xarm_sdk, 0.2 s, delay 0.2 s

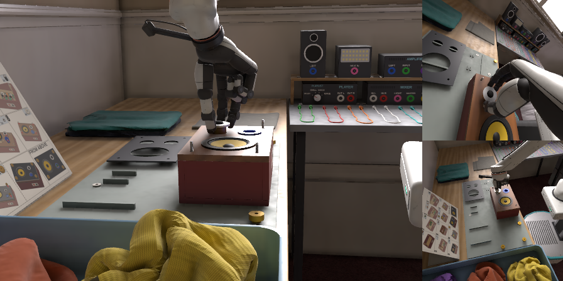R 568 -60 132, 0 -1 -100, -20 -98 1, 43, tips 22 33 176, 34 98 178, 9 97 178, -15 61 79, -32 60 72. Base. Camera 257 999 347, 29 -93 -23, -96 -29 -2
arm.set_servo_cartesian([568.2, -60.4, 132.3, 179.3, -0.2, -11.6])
arm.set_gripper_position(269)
arm.move_thumb(22.5, 33.3, 176.4)
arm.move_index(34.1, 98.4, 177.8)
arm.move_middle(8.8, 97.1, 178.0)
arm.move_ring(-14.6, 61.1, 79.4)
arm.move_little(-31.5, 59.8, 72.0)
base.move(0.0, 0.0, 0.0)

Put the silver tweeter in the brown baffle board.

arm.set_servo_cartesian([567.9, -60.5, 125.2, 179.3, -0.2, -11.6])
arm.set_gripper_position(176)
arm.move_thumb(24.5, 56.2, 170.5)
arm.move_index(32.4, 86.1, 175.0)
arm.move_middle(8.5, 85.8, 174.0)
arm.move_ring(-14.7, 60.7, 79.4)
arm.move_little(-30.6, 59.2, 72.3)
base.move(-0.1, -0.3, 0.0)
